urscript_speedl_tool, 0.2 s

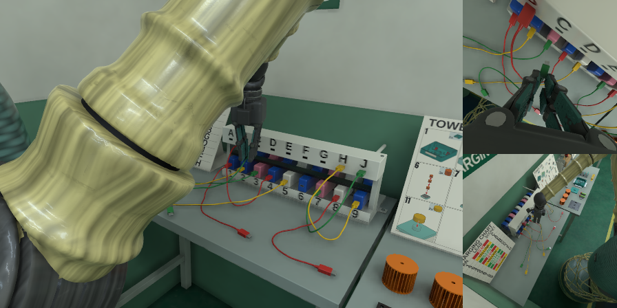R 51 285 796, 3 100 9, 94 0 -33, 12. Base. Camera 435, 1 34 94, 100 -2 0

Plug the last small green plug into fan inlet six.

speedl(in_tool([-0.069, 0.235, 0.122, -0.06, 0.01, 0.60]), a=5)
rq_move(250)
set_base([0.000, 0.000, 0.00])
